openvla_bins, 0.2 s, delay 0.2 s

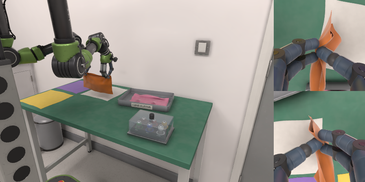R -183 -93 1114, 0 94 34, -53 29 -80, 0, tips 0 -4 142, 12 7 144, -12 7 145. L -346 -119 1186, 0 94 34, 43 -31 85, 0, tips 0 5 142, 12 -9 145, -12 -8 145. Base. Camera 469, 0 -94 -35

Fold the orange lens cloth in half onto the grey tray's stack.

143 121 145 129 130 128 0 128 128 128 128 128 128 128 128 128 142 122 142 128 125 127 0 128 128 128 128 128 128 128 128 128 128 128 128
